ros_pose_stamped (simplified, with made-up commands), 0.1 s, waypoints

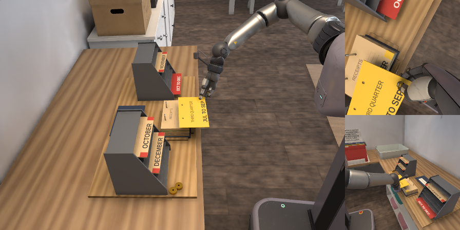R 490 -196 868, 35 85 -39, -3 -40 -92, 0, tips 16 49 98, 21 56 106, 5 55 107, -8 32 49. Base. Camera 421 744 1561, 15 -76 -64, -99 -15 -6
pose: {position: {x: 0.4904, y: -0.1961, z: 0.8679}, orientation: {x: -0.826, y: 0.110, z: -0.140, w: 0.536}}
gripper: {position: 0.0000}
thumb: {thumb_x: 0.0158, thumb_y: 0.0489, thumb_z: 0.0980}
index: {index_x: 0.0211, index_y: 0.0558, index_z: 0.1060}
middle: {middle_x: 0.0054, middle_y: 0.0547, middle_z: 0.1068}
ring: {ring_x: -0.0083, ring_y: 0.0320, ring_z: 0.0488}
base: {forward: 0.0000, left: 0.0000, turn_left: 0.000}

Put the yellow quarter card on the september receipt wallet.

pose: {position: {x: 0.4906, y: -0.1944, z: 0.8682}, orientation: {x: -0.827, y: 0.112, z: -0.145, w: 0.532}}
gripper: {position: 0.0004}
thumb: {thumb_x: 0.0180, thumb_y: 0.0644, thumb_z: 0.0870}
index: {index_x: 0.0185, index_y: 0.0418, index_z: 0.1014}
middle: {middle_x: 0.0047, middle_y: 0.0460, middle_z: 0.1031}
ring: {ring_x: -0.0083, ring_y: 0.0320, ring_z: 0.0487}
base: {forward: 0.0015, left: -0.0244, turn_left: 0.000}
